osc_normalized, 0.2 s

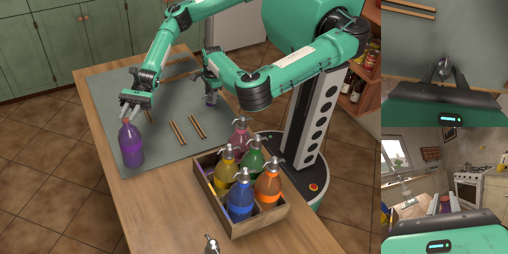R 824 110 228, 62 78 0, 78 -62 0, 24. L 425 -52 45, 1 0 -100, -3 -100 0, 50. Base. Camera 979 984 1055, -28 -64 -71, -91 42 -2

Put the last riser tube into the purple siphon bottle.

[0.000, -0.002, 0.006, -0.005, -0.005, -0.001, -0.17, 0.000, 0.000, 0.000, 0.000, 0.000, 0.000, 0.83, 0.000, 0.000, 0.000]
